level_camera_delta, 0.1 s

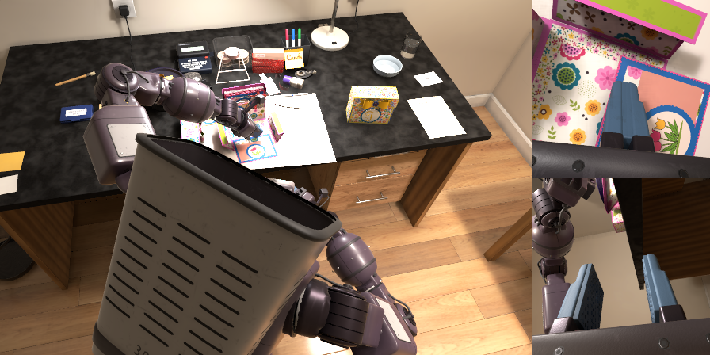R 100 1090 763, -74 0 67, 0 100 0, 40. L 10 1060 995, 58 78 25, 41 -1 -91, 0. Camera 1843, 3 80 60, 100 -4 0

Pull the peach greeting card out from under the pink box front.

R500500500 L507505479
